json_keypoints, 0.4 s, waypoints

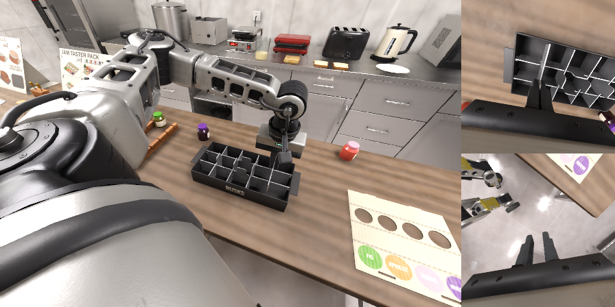R 300 -300 1062, 0 0 -100, 96 -30 0, 19. L 414 228 966, 9 4 -99, -44 90 0, 1. Base. Head 48 44. Camera 95 61 1335, 48 54 -69, 74 -67 0
{"right": {"points": [300.4, -299.7, 1181.7, 281.6, -293.9, 1061.7, 319.3, -305.6, 1061.7]}, "left": {"points": [403.2, 222.4, 1085.8, 409.4, 237.1, 966.4, 418.8, 218.1, 966.4]}, "base": [0.0, 0.0, 0.000], "head": [0.839, 0.768]}

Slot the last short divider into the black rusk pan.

{"right": {"points": [300.5, -299.6, 1181.6, 281.7, -293.9, 1061.6, 319.3, -305.5, 1061.6]}, "left": {"points": [400.8, 221.1, 1072.0, 406.6, 235.2, 952.5, 415.5, 217.1, 952.5]}}
